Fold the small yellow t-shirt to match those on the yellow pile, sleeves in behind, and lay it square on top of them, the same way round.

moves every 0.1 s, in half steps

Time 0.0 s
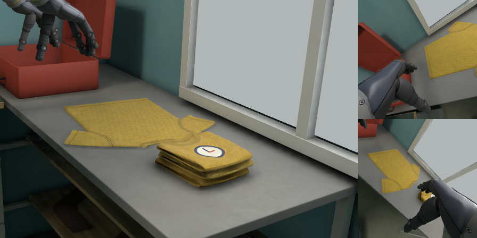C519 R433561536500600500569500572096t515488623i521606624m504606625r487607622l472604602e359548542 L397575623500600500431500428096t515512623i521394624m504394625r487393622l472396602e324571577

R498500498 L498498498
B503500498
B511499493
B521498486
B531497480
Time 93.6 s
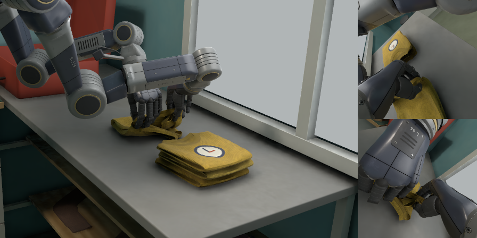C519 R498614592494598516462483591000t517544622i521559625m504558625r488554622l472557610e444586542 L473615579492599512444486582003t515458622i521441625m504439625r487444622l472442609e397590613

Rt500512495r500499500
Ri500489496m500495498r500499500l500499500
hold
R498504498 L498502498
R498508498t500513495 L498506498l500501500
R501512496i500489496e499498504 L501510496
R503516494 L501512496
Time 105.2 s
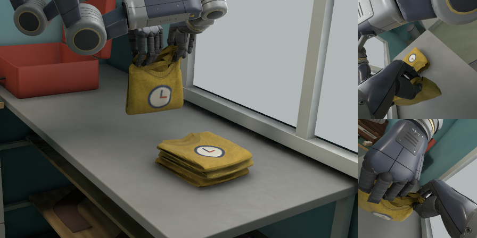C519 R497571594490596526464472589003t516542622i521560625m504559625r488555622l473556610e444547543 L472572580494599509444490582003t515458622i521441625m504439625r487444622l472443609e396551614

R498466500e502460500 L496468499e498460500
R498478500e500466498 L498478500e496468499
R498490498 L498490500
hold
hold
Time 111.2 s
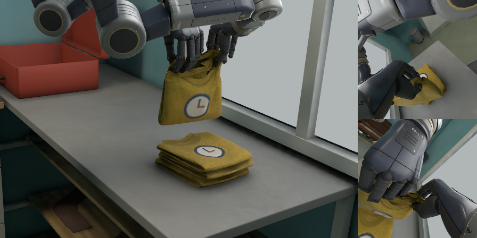C519 R522566558490596526464472589003t516542622i521560625m504559625r488555622l473556610e468541507 L496567544494599509444490582003t515458622i521441625m504439625r487444622l472443609e420545578

R499498496498500500500 L499498496498500498500
R501498494496498497500 L501498492496498497500
R501498492494498497500 L502498490496498497500
R502498490494498497500 L504498487494498497500
R504498489492498497500 L505498485495498495500
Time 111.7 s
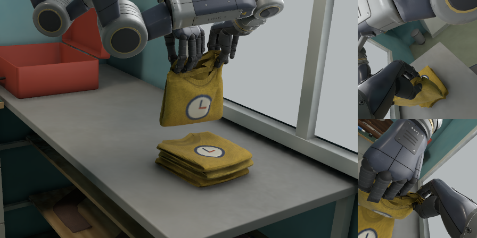C519 R522566556491597522462476589003t516542622i521560625m504559625r488555622l473556610e469540507 L498567542496600505443493582003t515458622i521441625m504439625r487444622l472443609e419546577

R505498485491496494500 L507498483493496493500
R507498483491496494500 L507498481491496492500
R507500483491496494500 L508498479491496492500
R507500483489496494500 L510500479491496492500
R507500481487496494500 L510500477491496492500
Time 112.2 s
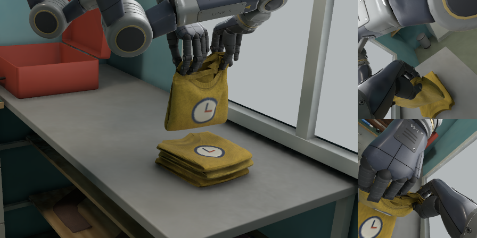C519 R525566552496599513458486590003t516542622i521560625m504559625r488555622l473556610e471540507 L501566537503600498440503580003t515458622i521441625m504439625r487444622l472443609e417547576

R509498481487496494500 L510498475489496492500
R509498481487496494500 L512498476489496492500
R511500482487494494500t501513495 L514498478490494490500
R511500482487494494500 L514500478490494490500
R511500482487496494500m500495498 L512500476489496492500
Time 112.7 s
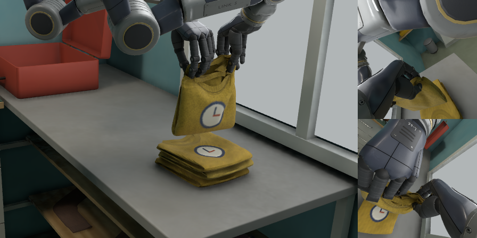C519 R529567546501600501453500588003t516542622i521560625m504559625r488555622l473556610e474538507 L505566530511599489437516576003t515458622i521441625m504439625r487444622l472443609e416548574

R511502482487496494500 L512500478489496492500
R511502482487496494500i499489496 L514502478490494490500
R509502483489496494500r500499500 L514504478490496490500
R509502483489496494500 L512504480491496492500
R509504485489496494500 L511504484491496492500
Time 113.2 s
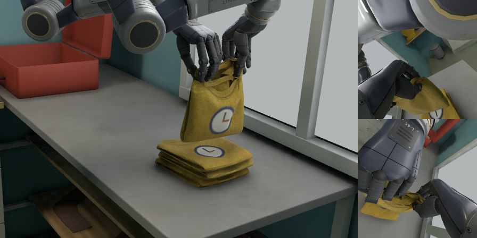C519 R533568541507599490451513586003t516541622i521560625m504559624r488554622l473556610e477538506 L510567524519596480435527571003t515458622i521441625m504439625r487444622l472443609e414548572

R508504487489496494500 L509504483491496492500
R508504489491496494500 L509504485493496493500
R508502489492496497500 L508504487493496495500
R506502491494498497500 L506504489495498495500
R503500492494498497500 L506502491495498495500
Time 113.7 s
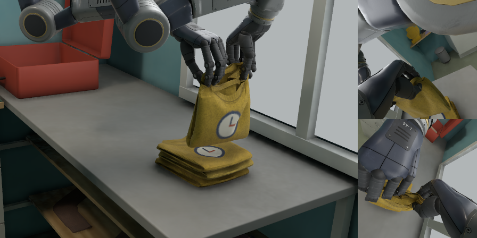C519 R536569538512598482449521583003t516541622i520560625m504558624r488554622l473556610e479537505 L513569520525593475435536567003t515458622i521441625m504439625r487444622l472443609e413549571

R501500496 L503502492
R500500498498500498500
L498498498
hold
hold
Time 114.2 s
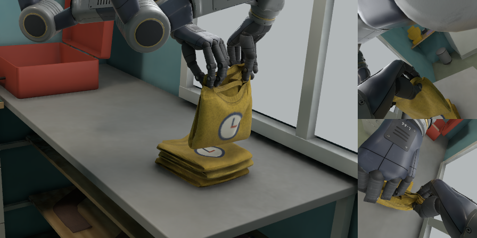C519 R536569537513597480449524582003t516541622i520560625m504558624r488554622l473556610e479537505 L514569519526593474435537566003t515458622i521441625m504439625r487444622l472443609e413549571

hold
hold
hold
hold
hold
